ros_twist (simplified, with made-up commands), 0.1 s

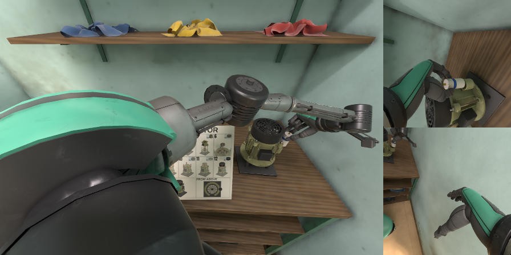R 259 -376 481, 0 0 -100, 99 14 0, 96, tips 15 -12 123, 21 106 124, 4 106 125, -13 107 122, -28 104 102. L 623 207 187, -27 43 -86, -86 -51 1, 23, tips 15 -26 124, 24 -65 126, 6 -64 125, -10 -43 56, -22 -42 51. Base. Head 57 39. Camera 51 71 580, 42 65 -63, 84 -55 -1

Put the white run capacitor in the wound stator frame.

right_twist: {linear: {x: 0.000, y: 0.000, z: 0.000}, angular: {x: 0.00, y: 0.00, z: 0.00}}
right_gripper: {position: 0.096}
right_thumb: {thumb_x: 0.000, thumb_y: 0.000, thumb_z: 0.000}
right_index: {index_x: 0.000, index_y: 0.000, index_z: 0.000}
right_middle: {middle_x: 0.000, middle_y: 0.000, middle_z: 0.000}
right_ring: {ring_x: 0.000, ring_y: 0.000, ring_z: 0.000}
right_little: {little_x: 0.000, little_y: 0.000, little_z: 0.000}
left_twist: {linear: {x: -0.011, y: 0.014, z: -0.009}, angular: {x: 0.00, y: 0.16, z: 0.00}}
left_gripper: {position: 0.008}
left_thumb: {thumb_x: 0.000, thumb_y: 0.000, thumb_z: 0.000}
left_index: {index_x: 0.000, index_y: 0.000, index_z: 0.000}
left_middle: {middle_x: 0.000, middle_y: 0.000, middle_z: 0.000}
left_ring: {ring_x: 0.000, ring_y: 0.000, ring_z: 0.000}
left_little: {little_x: 0.000, little_y: 0.000, little_z: 0.000}
cmd_vel: {linear: {x: 0.000, y: 0.000}, angular: {z: 0.00}}
head: {pan: 0.00, tilt: 0.00}
